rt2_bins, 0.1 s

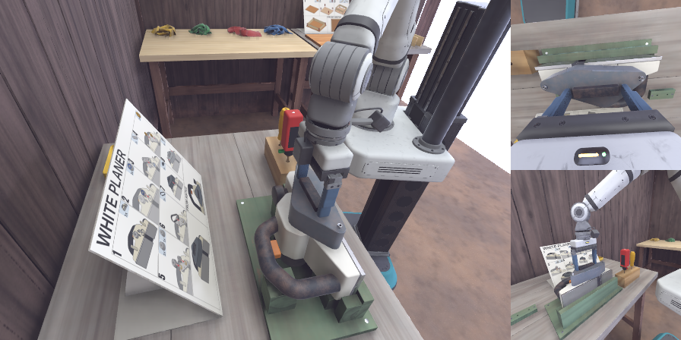R 332 473 184, 0 0 -100, -26 96 0, 95. Base. Camera 444 856 537, 0 -78 -63, -100 -3 4

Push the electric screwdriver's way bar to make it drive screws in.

0 128 127 132 129 129 131 35 128 128 128
